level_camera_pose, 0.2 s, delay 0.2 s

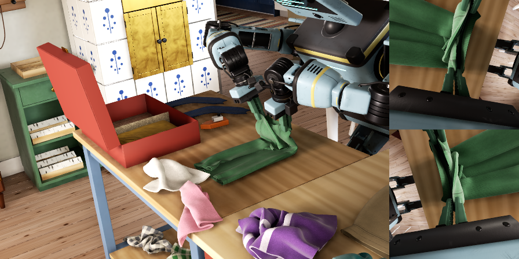R 139 685 1746, 32 95 -9, -84 23 -49, 7. L 209 687 1631, 8 94 32, 84 -24 49, 6. Base. Camera 791, -4 38 93, 99 11 0
R535671687532595491416523451007 L552672658508594532584476549006 B500500500

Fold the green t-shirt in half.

R535671687531595491416523451007 L552672658508594532584476549007 B517501500
